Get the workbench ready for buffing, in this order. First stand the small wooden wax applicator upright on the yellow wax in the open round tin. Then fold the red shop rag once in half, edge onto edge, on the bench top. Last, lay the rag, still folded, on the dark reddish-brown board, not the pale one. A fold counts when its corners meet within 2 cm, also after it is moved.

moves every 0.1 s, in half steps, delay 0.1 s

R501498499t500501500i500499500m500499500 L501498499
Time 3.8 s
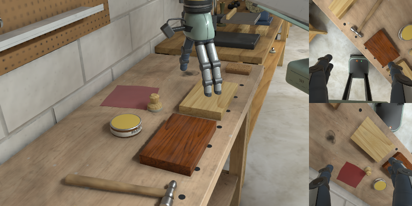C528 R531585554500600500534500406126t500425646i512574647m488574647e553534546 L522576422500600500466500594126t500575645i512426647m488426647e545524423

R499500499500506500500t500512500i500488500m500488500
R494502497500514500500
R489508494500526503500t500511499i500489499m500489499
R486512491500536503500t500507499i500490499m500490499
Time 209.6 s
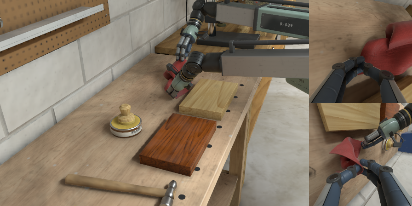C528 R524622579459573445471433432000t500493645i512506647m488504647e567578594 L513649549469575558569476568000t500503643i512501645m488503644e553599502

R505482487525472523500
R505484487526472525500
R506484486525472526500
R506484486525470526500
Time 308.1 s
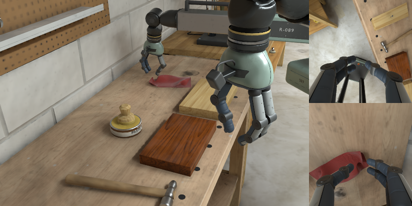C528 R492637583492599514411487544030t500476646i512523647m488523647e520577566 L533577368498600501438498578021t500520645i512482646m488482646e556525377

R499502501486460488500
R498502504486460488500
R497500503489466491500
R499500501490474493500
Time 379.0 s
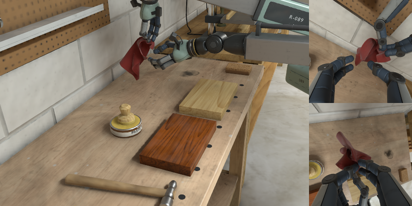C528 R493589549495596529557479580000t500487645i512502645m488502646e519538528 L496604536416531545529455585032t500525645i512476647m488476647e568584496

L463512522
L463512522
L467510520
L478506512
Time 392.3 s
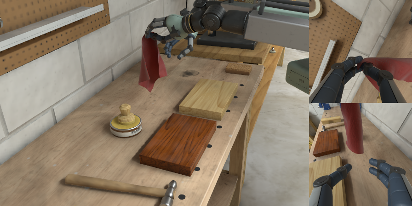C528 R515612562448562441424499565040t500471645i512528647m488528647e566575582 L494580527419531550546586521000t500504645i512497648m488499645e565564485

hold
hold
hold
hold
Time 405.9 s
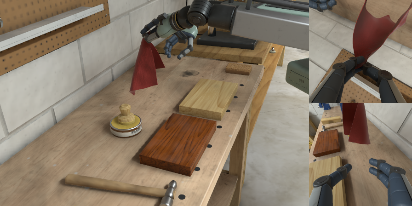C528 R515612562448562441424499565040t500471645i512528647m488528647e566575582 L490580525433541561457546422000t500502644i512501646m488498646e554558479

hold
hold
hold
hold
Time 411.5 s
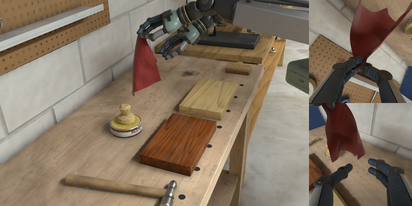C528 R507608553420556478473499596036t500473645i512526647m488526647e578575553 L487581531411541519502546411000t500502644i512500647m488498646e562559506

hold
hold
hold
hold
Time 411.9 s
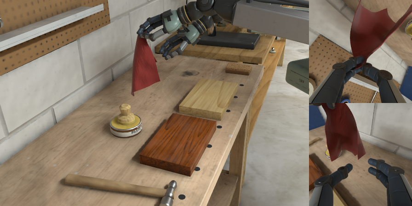C528 R507608553420556478473499596036t500473645i512526647m488526647e578575553 L487581531411541519502546411000t500502644i512500647m488498646e562559506

R483504488
R465512481
R450520476
R444522479
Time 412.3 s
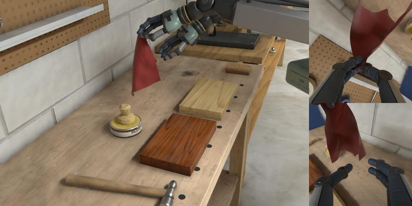C528 R504609551420556478473499596036t500473645i512526647m488526647e573576552 L487581531411541519502546411000t500502644i512500647m488498646e562559506

R445522483
R452520487
R468514492
hold
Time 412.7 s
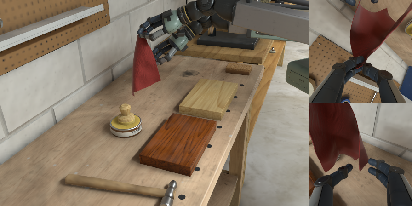C528 R494614548420557478473499596036t500473645i512526647m488526647e565579551 L487581531411541519502546411000t500502644i512500647m488498646e562559506

hold
hold
Rt500505500i500494500m500494500
hold
Rt500505500
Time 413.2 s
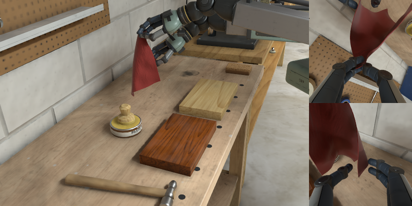C528 R493614548420556478473499596032t500475645i512524647m488524647e565580551 L487581531411541519502546411000t500502644i512500647m488498646e562559506

Rt500505500i500494500m500494500
Rt500505500i500494500m500494500
Rt500505500i500494500m500494500
Rt500505500i500494500m500494500
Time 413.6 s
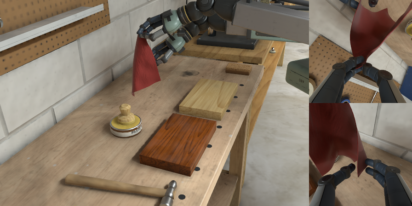C528 R493614548420556478473499596019t500481645i512517647m488517647e565580551 L487581531411541519502546411000t500502644i512500647m488498646e562559506

Rt500505500i500494500m500494500
Rt500505500i500494500m500494500
Rt500505500i500494500m500494500
Rt500505500i500494500m500494500
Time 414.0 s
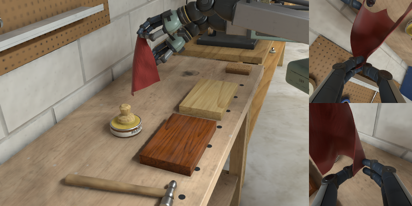C528 R493614548420556478473499596007t500487645i512510647m488510647e565580551 L487581531411541519502546411000t500502644i512500647m488498646e562559506

Rt500505500i500494499m500494499
Rt500505500i500494499m500494499
Rt500505500i500494500m500494500
Rt500506500
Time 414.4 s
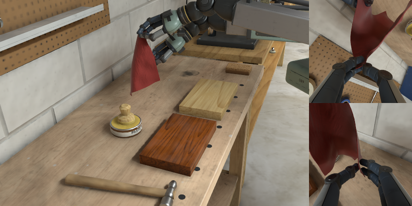C528 R493614548420556478473499596000t500490646i512506647m488506647e565580551 L487581531411541519502546411000t500502644i512500647m488498646e562559506

Rt500506497i500494497m500494497
Rt500513494i500489495m500489495
Rt500518491i500486493m500485493
hold
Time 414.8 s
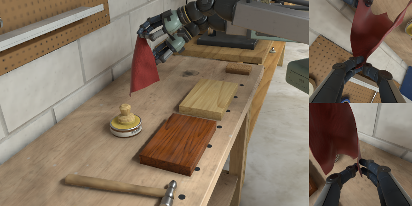C528 R493614548420556478473499596000t500491646i512504648m488506648e565580551 L487581531411541519502546411000t500502644i512500647m488498646e562559506

Rt500515493
hold
hold
hold
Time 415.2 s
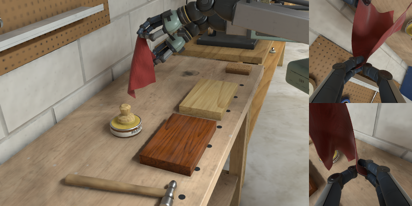C528 R493614548420556478473499596000t500496645i512502647m488500646e565580551 L487581531411541519502546411000t500502644i512500647m488498646e562559506

hold
R501496507508490500500 L508498500506500497500
R501494516518478499500 L517498503511502495500
R501494524526468498500 L522498506514502492500
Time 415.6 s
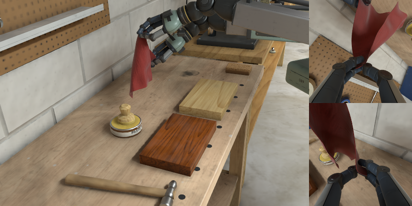C528 R493614549421557478471497596000t500496645i512502647m488500646e564579553 L487581531411541520502547412000t500502644i512500647m488498646e563559505

R501492524527464496500 L524498505516502491500
R499492523527464496500 L524500505516502491500
R498492524526464498500 L525500504517502492500
R498492524526464498500 L527502505517502492500
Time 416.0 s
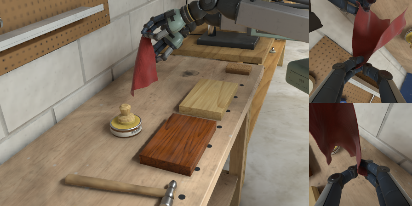C528 R493613553427562471451483586000t500496645i512502647m488500646e559575560 L492581533414544525504555416000t500502644i512500647m488498646e566558504

R498492524527464496500 L527502505517502492500
R498490524527466496500 L528502506516504491500
R497490523526466495500 L528502506516504491500
R495488524526466495500 L530504505516504491500
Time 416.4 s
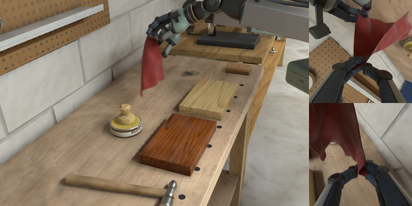C528 R493612558435569467434472570000t500497644i512501647m488500646e554571566 L496582534417546531505563422000t500502644i512500647m488498646e569558502

R494486522527464496500 L530506505516502491500
R494486522527464496500 L530506505516502491500
R495484521526464498500 L528508506516502491500
R495484521526466498500 L530508508517502492500
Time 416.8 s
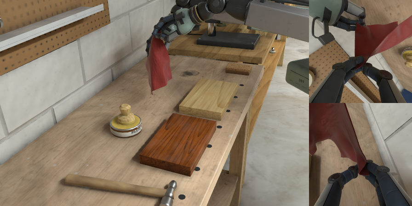C528 R492611562444575465421464549000t500497644i512501647m488500646e547566571 L501584536420547536508569428000t500502644i512500647m488498646e572559500

R495482521526466498500 L530510508517502492500
R495484518527466496500 L530510508519504491500
R495482518527464496500 L528512509516504491500
R495480515527464496500 L528512509516502491500
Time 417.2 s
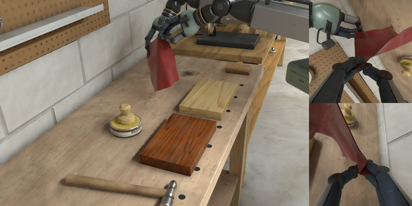C528 R492608566453582467412459525000t500497644i512501647m488500646e541561574 L506586538423547542511576436000t500502644i512500647m488498646e575561498

R495480515527464496500 L529512511516502491500
R495480515527466496500 L528512512516502491500
R497480514527466496500 L528514512516504491500
R497480514526466498500 L527514513517502492500
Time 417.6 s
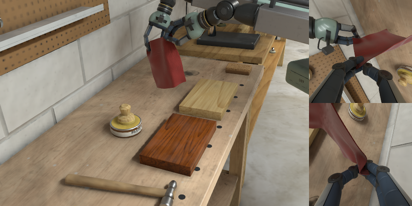C528 R491605569461587471409459499000t500497644i512501646m488500646e536555575 L511588540426547548515581443000t500502644i512500647m488498646e578563497

R498480513526464498500 L527514513517502492500
R501480513527464496500 L525512515517502492500
R503478511527464496500 L522514515516504491500
R503480511527466496500 L522514515516504491500
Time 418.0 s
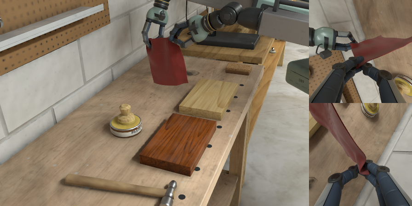C528 R491602572468592478411463473000t500497644i512501646m488500646e532550574 L516591543429546553518585451000t500503645i512500647m488498646e580566497

R501480510527466496500 L522512515516502491500
R503482509527466496500 L522512518516502491500
R505480509527464496500 L521512516517502489500
R505482509526464498500 L519512517519502491500
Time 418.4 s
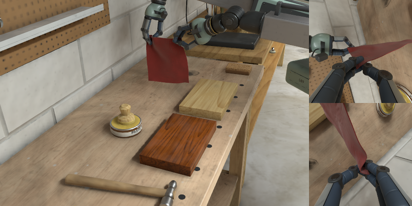C528 R491600574474596487418471450000t500497644i512501646m488500646e529546571 L520594546432545559522588459000t500503645i512500647m488498646e582569497

R505482509526464498500 L519510517517502492500
R505484509527466496500 L519510517517504492500
R507484507526468498500 L518510516514504492500
R506488506517478498500 L512506510510502493500
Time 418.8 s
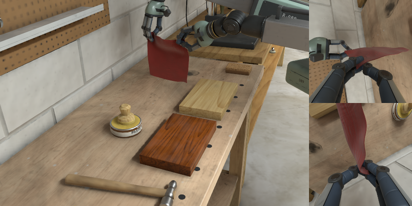C528 R492597577478597497431482430000t500497644i512501646m488500646e528544568 L523596550436542564527591468000t500503645i512500647m488498646e583572497

R504492502510488499500
hold
hold
hold
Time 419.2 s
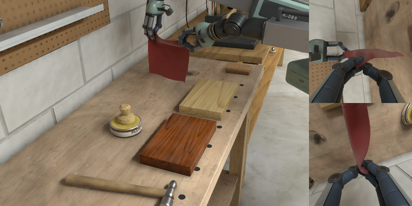C528 R493596577478598501437487424000t500497644i512501646m488500646e528543567 L524597551437541566529591470000t500503645i512500647m488498646e583573497

hold
hold
R500522500 L501520499504498496500
R497544503501500499500 L501544501507496493500
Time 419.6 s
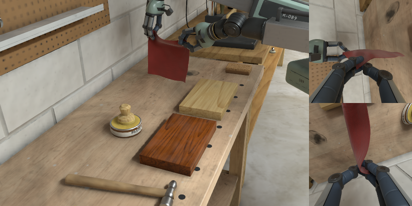C528 R493596577478598501436487424000t500497644i512501646m488500646e528543567 L524597551437541566529591470000t500503645i512500647m488498646e583573497

R497564506 L501564501510494490500
R494566503503500497500 L500566500513492488500
R486562488504500499500 L489564486517488483500
R477558473506500497500 L478558471522484479500
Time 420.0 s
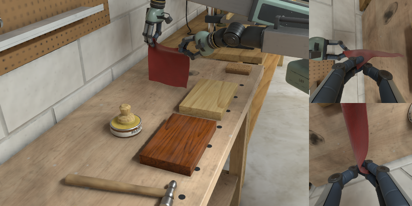C528 R492607578479598502436488424000t500497644i512501646m488500646e527553567 L524607552437541566535591477000t500503645i512500647m488498646e583583497

R469554458506500497500 L468556461523482478500
R466556455507500496500 L467554457523482475500
R466554455509500497500 L467556457523480475500
R467554457509500497500 L467554457525480474500
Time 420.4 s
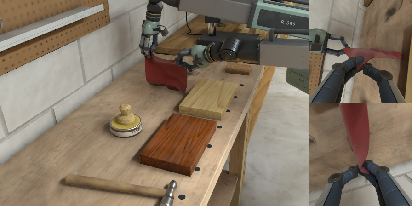C528 R487617572481598505436492424000t500497644i512501646m488500646e521562559 L519618546436541565549587494000t500503645i512499647m488498646e579591492

R467550457507500499500 L466552458523480472500
R467550457507500499500 L466548458519480471500
R467548457508500500500 L466548458518478469500
R467548457508500500500 L469546458516478468500
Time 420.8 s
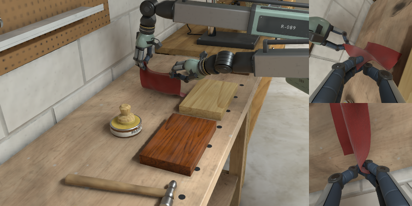C528 R481627565483598510436496423000t500497644i512501646m488500646e515570551 L513627538435543562562577512000t500503645i512499647m488498646e574597488

R467546457510500502500 L467546460516478468500
R467546457508500503500 L466544458516478468500
R469540458507500504500 L467540460518478469500
R470534460507500507500 L470534460519476471500
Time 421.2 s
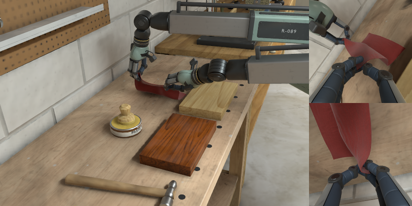C528 R475635558482597515436500423000t500497644i512501647m488500646e510577542 L507636532436550558573562528000t500503645i512499647m488498646e568601485

R471530461508500509500 L471530461519476474500
R471528461508500509500 L471528464519476474500
R471528461508500509500 L470526462519476474500
R471526461507500510500 L470526462519476474500
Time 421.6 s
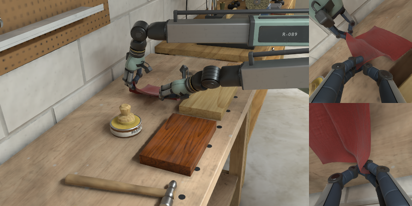C528 R470641552478595519436500423000t500497644i512501647m488500646e508583535 L501641525436554555577545545000t500503645i512499647m488498646e562604481

R473520462507500510500 L471520464518478475500
R475514465508500512500 L473514465518480478500
R475510465510500510500 L474508467517482481500
R477508467510500510500 L475506468517482481500
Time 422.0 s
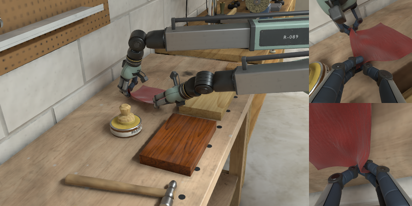C528 R465645545472593524436500423000t500497644i512501647m488500646e507587527 L496645519437557553576528559000t500503645i512499647m488498646e557605477

R477508467510500510500 L474506467517482481500
R478506468508500512500 L475506468516482482500
R484504477 L484504477510488488500
hold
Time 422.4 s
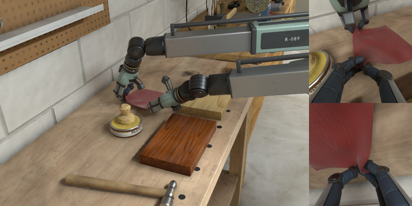C528 R460647540466590529436500424000t500497644i512501647m488500646e506590520 L492647514438559552571513569000t500503645i512499647m488498646e553606474

hold
hold
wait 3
R501496501
hold
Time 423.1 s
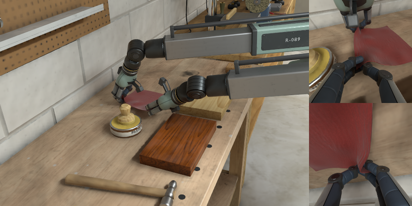C528 R460647539466589529436500424000t500497644i512501647m488500646e506590520 L491647513438559552570511570000t500503645i512499647m488498646e552606473

hold
hold
R506498492500500497500 L506496492497500497500
R513498485497500494500 L512496483494500494500
R516498479494498494500 L516494479495500491500
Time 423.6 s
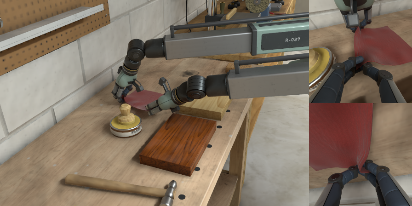C528 R460647539466590529436500424000t500497644i512501647m488500646e506590520 L492647512439560552570511570000t500503645i512499647m488498646e553605473

R518496478493500493500 L518494478495500491500
R518496478493500493500 L518492478493500490500
R516496479495500491500 L516492479492500491500
R510498485 L512494483
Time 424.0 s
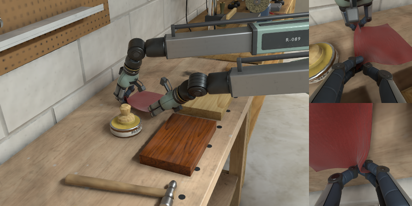C528 R463647535470592525436500423000t500497644i512501647m488500646e507589518 L495646509442565549571510570000t500503645i512499647m488498646e554602471

R506498492
hold
hold
hold
